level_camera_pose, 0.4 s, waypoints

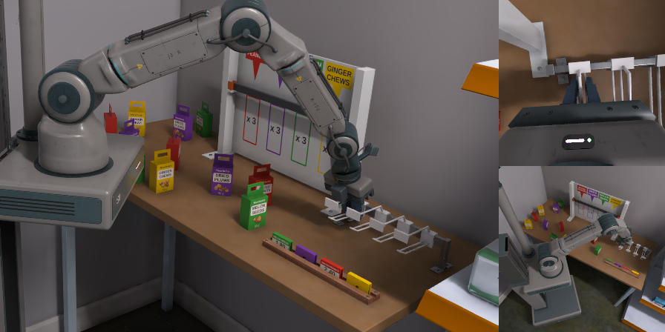R 305 661 1425, 28 93 26, 69 0 -73, 16. Base. Camera 707, 3 36 93, 100 -8 0
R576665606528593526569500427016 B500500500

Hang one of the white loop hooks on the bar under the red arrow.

R576659607528593526569500427000
